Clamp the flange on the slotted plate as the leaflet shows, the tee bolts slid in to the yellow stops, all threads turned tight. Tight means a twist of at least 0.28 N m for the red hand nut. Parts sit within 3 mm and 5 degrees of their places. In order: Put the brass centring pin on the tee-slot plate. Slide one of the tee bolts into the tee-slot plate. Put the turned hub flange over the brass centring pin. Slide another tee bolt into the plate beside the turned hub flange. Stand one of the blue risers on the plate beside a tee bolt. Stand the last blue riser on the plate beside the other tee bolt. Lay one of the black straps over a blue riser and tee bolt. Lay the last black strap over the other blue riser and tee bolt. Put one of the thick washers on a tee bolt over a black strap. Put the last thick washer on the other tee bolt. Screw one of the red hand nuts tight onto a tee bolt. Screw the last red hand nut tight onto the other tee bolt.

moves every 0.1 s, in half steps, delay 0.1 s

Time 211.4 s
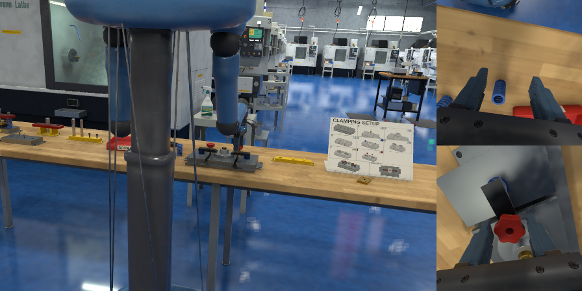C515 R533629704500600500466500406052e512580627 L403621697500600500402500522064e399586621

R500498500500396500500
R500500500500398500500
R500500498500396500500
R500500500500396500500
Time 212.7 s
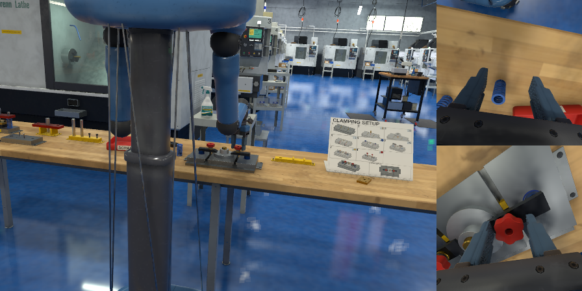C515 R533629704500600500584500446044e512580627 L403621697500600500402500522064e399586621

hold
hold
R500500498500524500500
R500500498500566500500
R500500500500596500500
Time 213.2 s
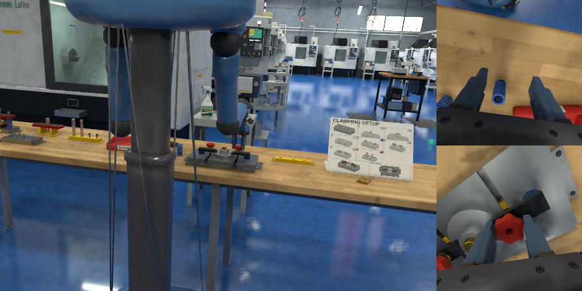C515 R533629704500600500580500440042e512580627 L403621697500600500402500522064e399586621

R500500500500606500500
R500500500500606500500
R500500500500606500500
R498500500500606500500
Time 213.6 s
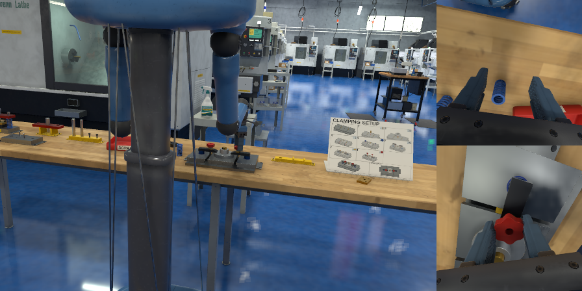C515 R533629704500600500517500401042e512580627 L403621697500600500402500522064e399586621

R498500500500606500500
R500500500500606500500
R500500500500606500500
R500500500502608500500
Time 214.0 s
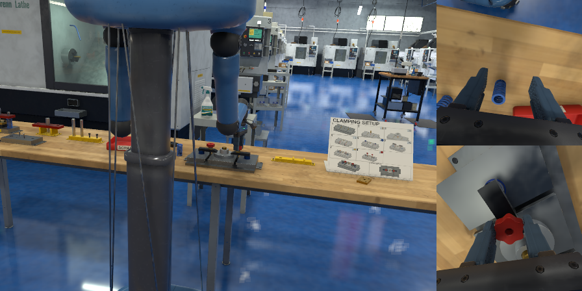C515 R533629704500600500441500420042e512580627 L404621697500600500402500522064e399586621

R500500502502608500500
R500500502500606500500
R500500502500606500500
R500500502502608500500
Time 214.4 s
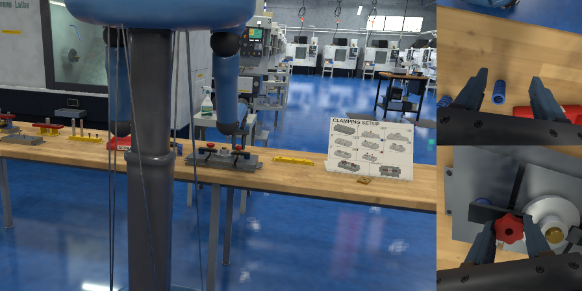C515 R532629704500600499401500488042e512580627 L403621697500600500402500522064e399586621

R500500500502606500500
R502500500502606500500
R502500502502606500500
R502500502500606500500
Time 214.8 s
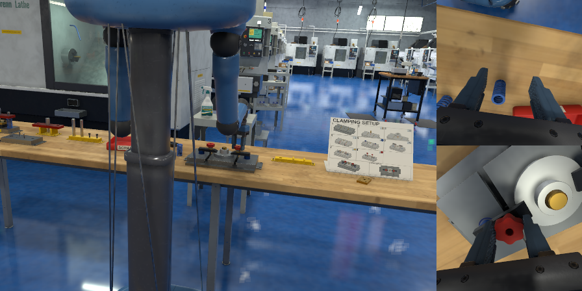C515 R532630704500600500423500563042e512580627 L403621697500600500402500522064e399586621

R502500502500606500500
R502500500502608498500
R500500500502606498500
R500500500500606498500
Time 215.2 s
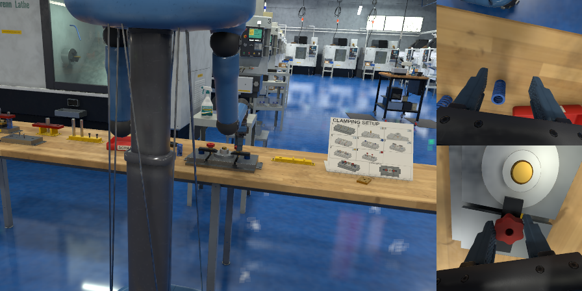C515 R532630704500600500492500600042e512580627 L403621697500600500402500522064e399586621

R502500500500606500500
R502500500500606500500
R502500500500608498500
R500500500500608498500
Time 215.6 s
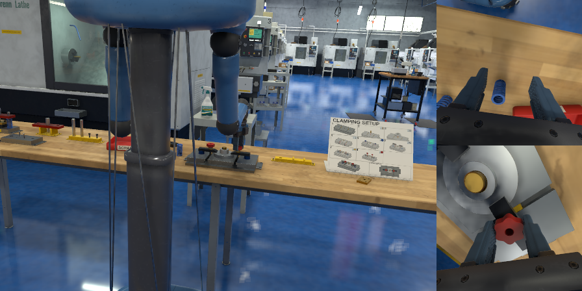C515 R532630704499600500567500575042e512580627 L403621697500600500402500522064e399586621

R500500500500606500500
R500500500500570500500
R500500498500506500500
R500500498500474498500
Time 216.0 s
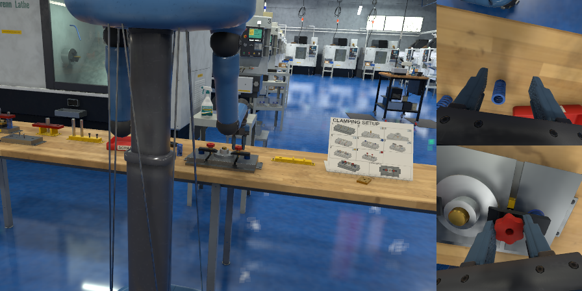C515 R532630704500600500599500514042e512580627 L403621697500600500402500522064e399586621

R500500500500482500500
hold
hold
R500500500500500500510
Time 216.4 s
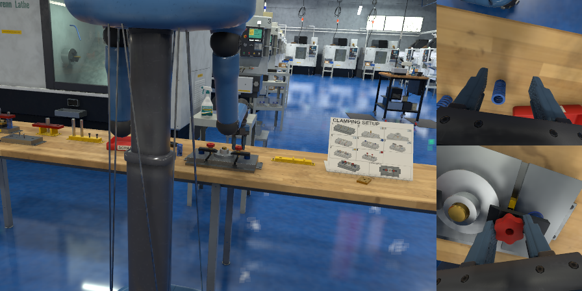C515 R532630704500600500597500525042e512580627 L403621697500600500402500522064e399586621

hold
hold
hold
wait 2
R500498498502498500500
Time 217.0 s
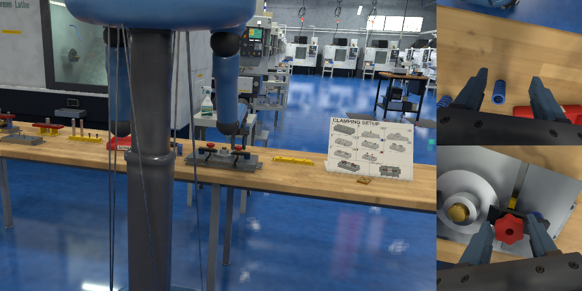C515 R532630704500600500597500525052e512580627 L403621697500600500402500522064e399586621

R500498498502490500500
R500500500500484500500
R500500502500482500500
R500500500500476500500
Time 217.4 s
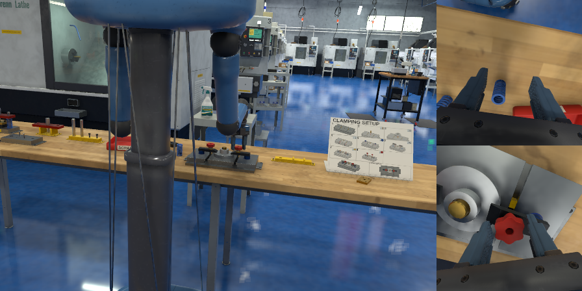C515 R532630704500600500594500533052e512580627 L403621697500600500402500522064e399586621

R500500500500446498500
R500500500500412498500
R500498500500394500500
R500498498500392500500
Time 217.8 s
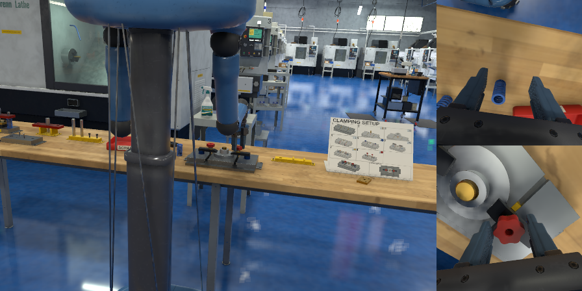C515 R532630704500600500559500581052e512580627 L403621697500600500402500522064e399586621

R500498500500392500500
R500500500498390500500
R500500500500390500500
R500500500500392500500
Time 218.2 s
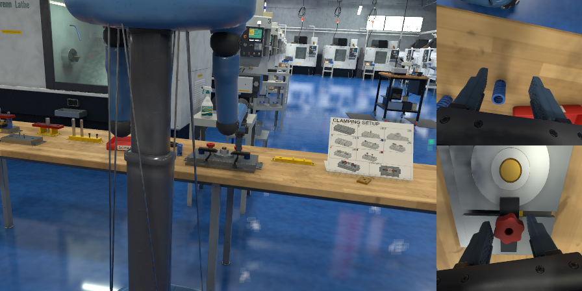C515 R532630704500600500490500600052e512580627 L403621697500600500402500522064e399586621

R500500500500392500500
R500498500500392500500
R500500500500392500500
R500500500500392498500
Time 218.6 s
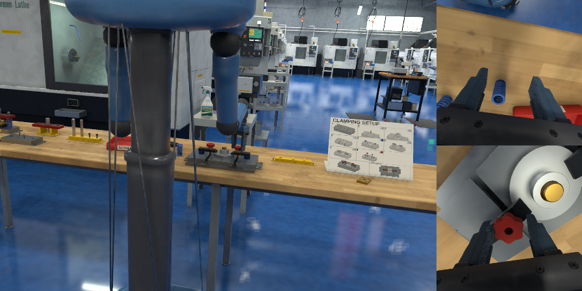C515 R532630704500600500420500560052e512580627 L403621697500600500402500522064e399586621

R500500500500392498500
R500500498500392500500
R500498498500392500500
R500498500500390500500
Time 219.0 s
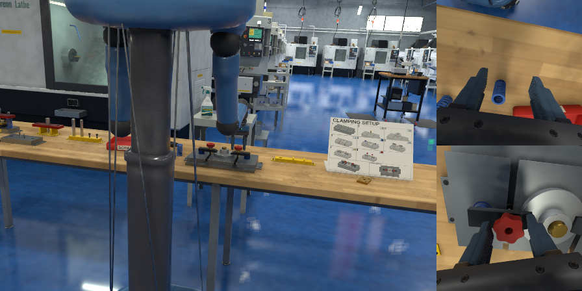C515 R532630704500600500402500483052e512580627 L403621697500600500402500522064e399586621

R500500500500392500500
R500500500500392498500
R500500500500392498500
R500500500500392500500
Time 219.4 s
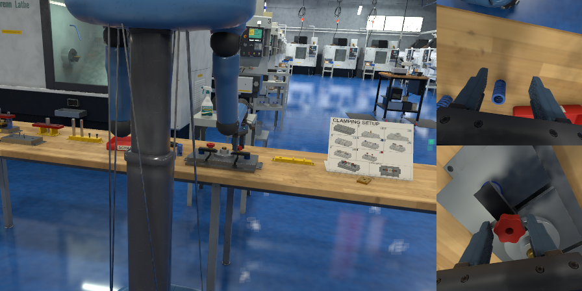C515 R532630704500600500446501416052e512580627 L403621697500600500402500522064e399586621

R500498500500392500500
R500498500500398500500
R500500500500436500500
hold
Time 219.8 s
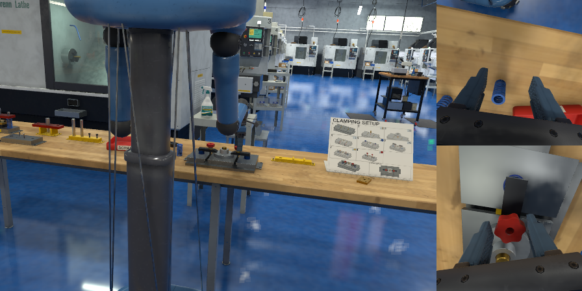C515 R532630704500600500519500402052e512580627 L403621697500600500402500522064e399586621

hold
hold
R500498500500500500481
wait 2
R500500498
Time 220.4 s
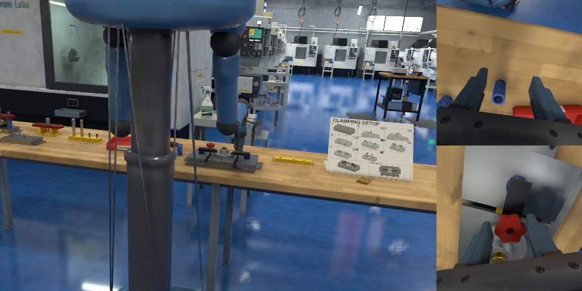C515 R533630704500600500523500403052e512580627 L403621697500600500402500522064e399586621

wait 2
R500498500
R500492500
R500488500
R500486500
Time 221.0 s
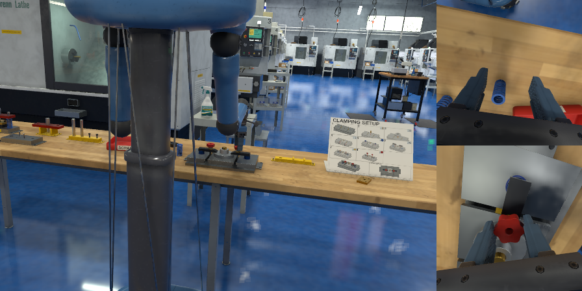C515 R533630704500600500523500403043e512580627 L403621697500600500402500522064e399586621

R500484500500522498500
R500484500500560498500
R500484500500586500500
R500484500502594500500
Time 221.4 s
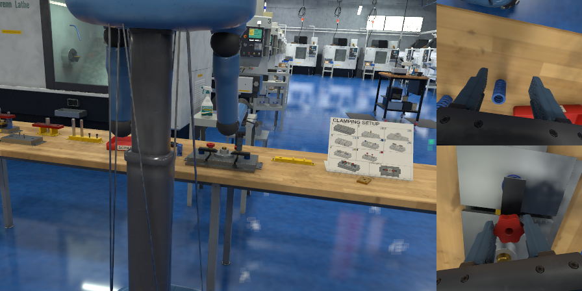C515 R533630704500600500502500400043e512580627 L404621698500600500402500522064e399586621

R500484500500594498500
R500484500500596498500
R500484500502596500500
R500484500502594500500
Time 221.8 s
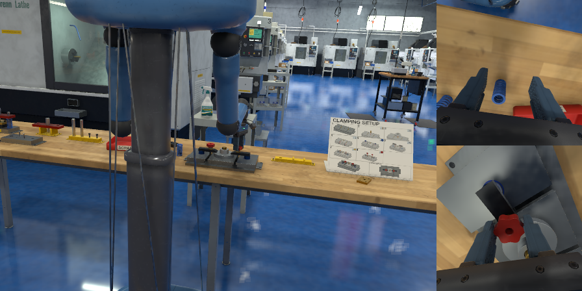C515 R533630704500600499436500424043e512580627 L404621698500600500402500522064e399586621

R500484502502594500500
R500484502502594498500
R500484502502596498500
R500484500502596500500
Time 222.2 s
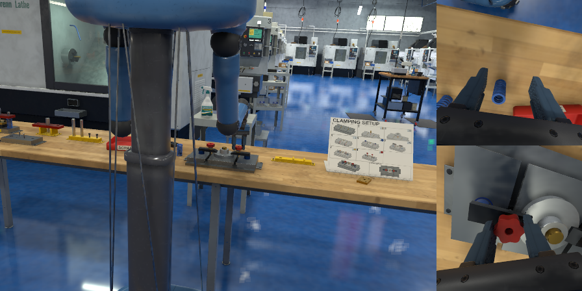C515 R533630704500600499401500484043e512580627 L404621698500600500402500522064e399586621

R500484502502594500500
R500484502502594498500
R500484502502574500500
R500484502502536500500
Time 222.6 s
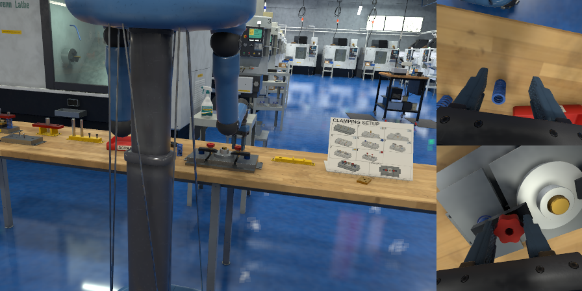C515 R532630704500600499415501553043e512580627 L404621698500600500402500522064e399586621

hold
R502484502502502500500
hold
R502484502502524500500
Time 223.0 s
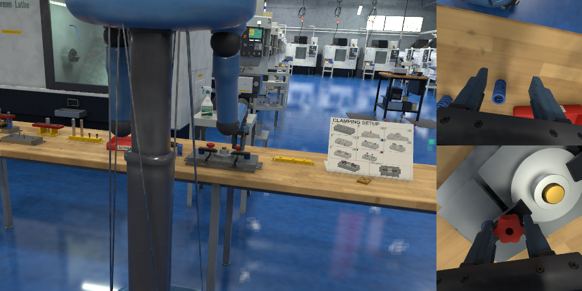C515 R532630704500600499425500566043e512580627 L404621698500600500402500522064e399586621

R500484502502566500500
R500484502502594498500
R502486502502604500500
R502488502502606500500
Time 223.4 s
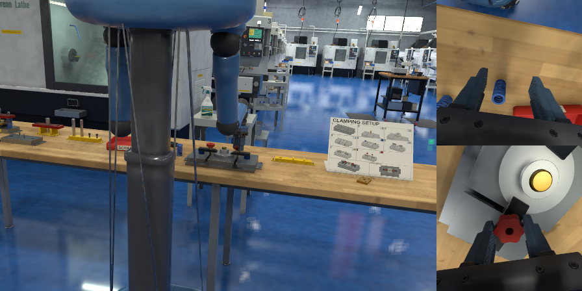C515 R532630704500600500459500591043e512580627 L404621698500600500402500522064e399586621

R502490500500606498500
R502492500500606498500
R502494500500606500500
R502494500500584500500
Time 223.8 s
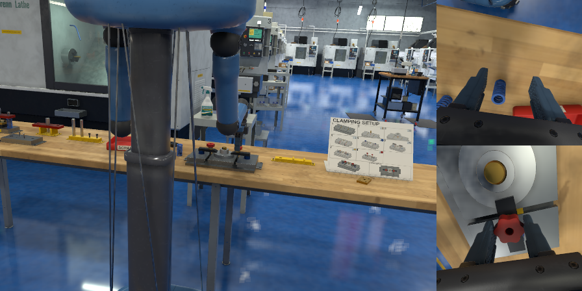C515 R532630704500600500536500593043e512580627 L403621697500600500402500522064e399586621

R502494500500542498500
hold
hold
R500494500500504500521
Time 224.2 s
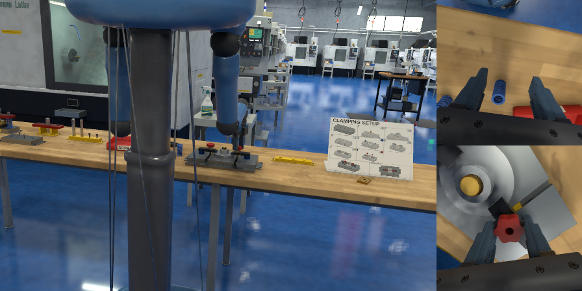C515 R532630704500600500566500575043e512580627 L403621697500600500402500522064e399586621

hold
hold
hold
R500502496
hold
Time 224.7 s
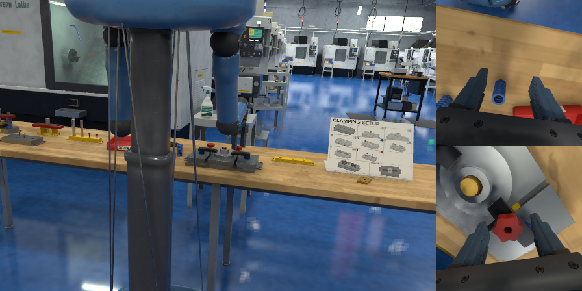C515 R533628704501600500567500574064e512580627 L403621697500600500402500522064e399586621

R500500498
R500482498
R500460498502500500500
R500436502508500498500
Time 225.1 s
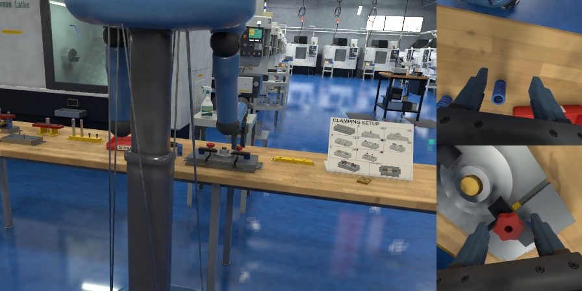C515 R533627704500600500568500574064e512580627 L403621697500600500402500522064e399586621

R500422502514500497500
R500418502516500497500
R500422504516500495500
R500436504514500495500
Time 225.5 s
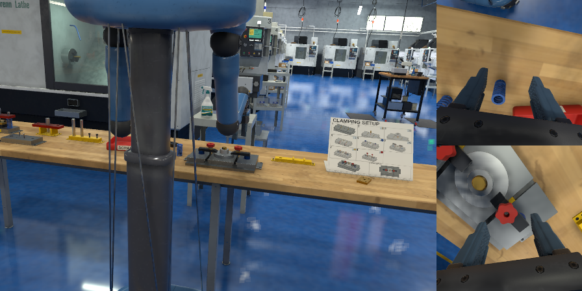C515 R533611704502600509568492573064e512580626 L403621697500600500402500522064e399586621

R500458502510500498500
R500480502
R500494502502500500500
R500498500
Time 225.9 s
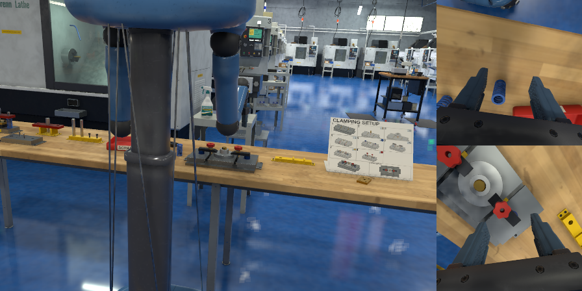C515 R533601705505598517567485572064e512580626 L403621697500600500402500522064e399586621

hold
hold
hold
R500500500
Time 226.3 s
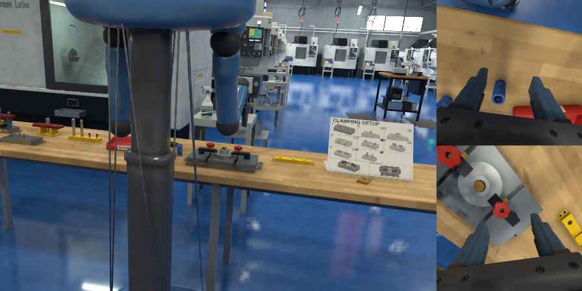C515 R533601705505598517567484572064e512580626 L403621697500600500402500522064e399586621

hold
hold
hold
hold
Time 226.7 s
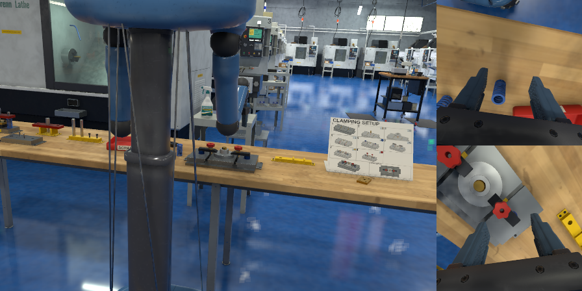C515 R533601705505598517567484572064e512580626 L403621697500600500402500522064e399586621

done
